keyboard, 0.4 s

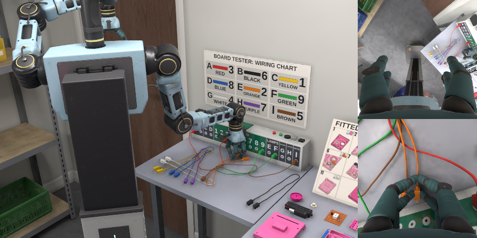R 211 916 1632, 1 100 0, -43 1 90, 0, tips 19 -3 131, 19 7 131, -19 10 131, -19 -11 131. L -305 406 1702, 0 100 0, 99 0 11, 112, tips 19 66 131, 19 -66 131, -19 -66 131, -19 66 131. Base. Camera 936, -2 40 91, 100 5 0

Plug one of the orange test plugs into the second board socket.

R> a19 r60 w8 q4
